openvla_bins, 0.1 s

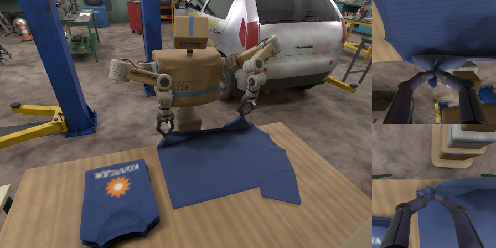R -109 50 1122, -4 75 66, 97 -14 22, 0, tips 0 -11 146, 0 5 147. L 332 -58 1187, -7 67 73, -96 14 -23, 0, tips 0 10 143, 0 -5 142. Base. Camera 1574, 2 -81 -59

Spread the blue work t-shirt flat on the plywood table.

127 125 132 128 128 128 0 128 128 128 128 128 128 128 128 128 128 128 128 0 128 128 128 128 128 128 133 128 128
